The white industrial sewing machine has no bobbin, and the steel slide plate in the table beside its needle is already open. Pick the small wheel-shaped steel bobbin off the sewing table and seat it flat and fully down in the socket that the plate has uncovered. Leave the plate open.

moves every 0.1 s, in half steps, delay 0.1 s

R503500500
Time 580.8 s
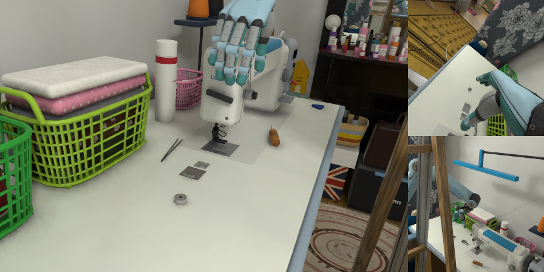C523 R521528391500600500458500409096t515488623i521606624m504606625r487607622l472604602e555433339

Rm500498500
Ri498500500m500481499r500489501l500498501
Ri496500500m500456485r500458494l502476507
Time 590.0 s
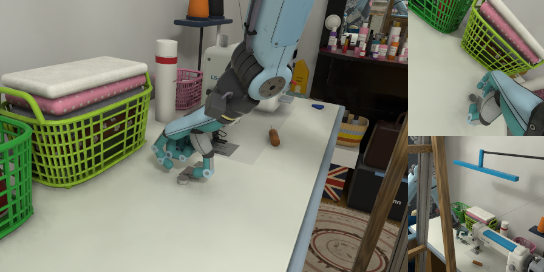C523 R495576385500600500409500542024t516519607i516574608m506543574r490540566l478539559e535448324

R500526497i501495500
R500526497i500495500
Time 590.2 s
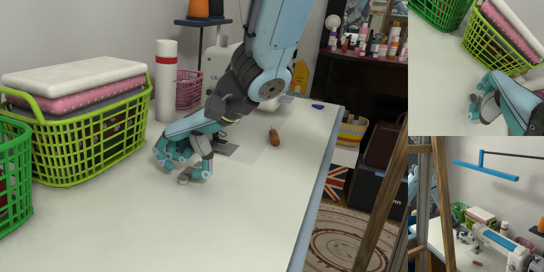C523 R495578385500600500409500542019t517523607i517570608m506543574r490540566l478539559e533449324

R501522498t500501500i500495500
Rt500502500i501495500
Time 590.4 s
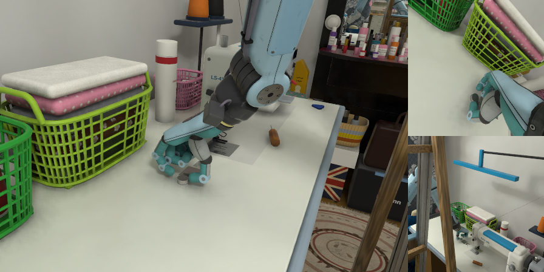C523 R495580384500600500409500542016t517524607i517567608m506543574r490540566l478539559e532451324

R502506501t500503500i501495500
Rt500504500i500495500
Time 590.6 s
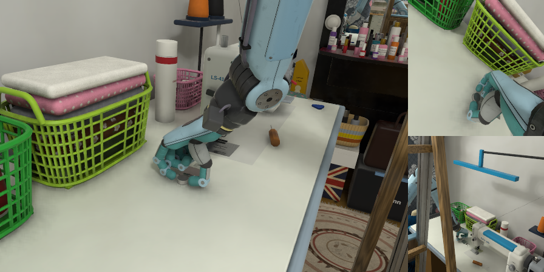C523 R495581384500600500409500542013t517525607i518564608m506543574r490540566l478539559e531451324

Rt500504500i500495500
Rt500504500i500495500
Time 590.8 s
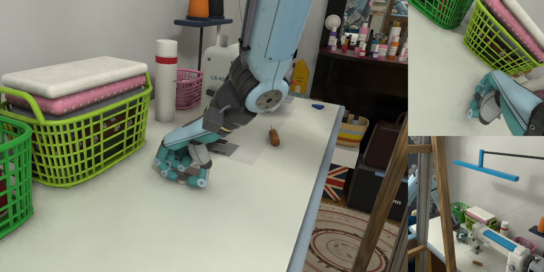C523 R495581385500600500409500542010t517528607i518561608m506543574r490540566l478539559e531451324

Rt500499499i500499499
Rt501501499i501497498m500500498r500500499l500500499
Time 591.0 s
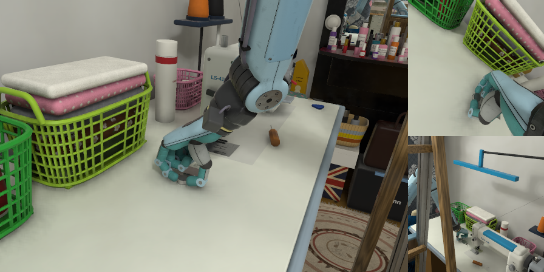C523 R495581385500600500409500542008t517529607i518560609m506543574r490540566l478539559e531451324

Rm500500497r500500497l501500497
Rt500504499m500500497
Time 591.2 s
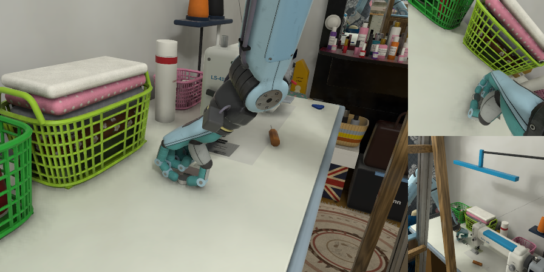C523 R495581385500600500409500542008t518528606i518560608m506543573r491540565l478539559e531451324

Ri500496499m500500497r500500497l501501497
Rm500500497r500500497
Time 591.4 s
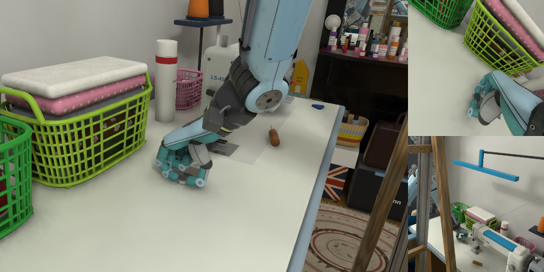C523 R495581385500600500409500542007t518530607i518560608m506543571r491540563l479539556e531451324

Rm500500497l500501498
Rm500500497r499501498
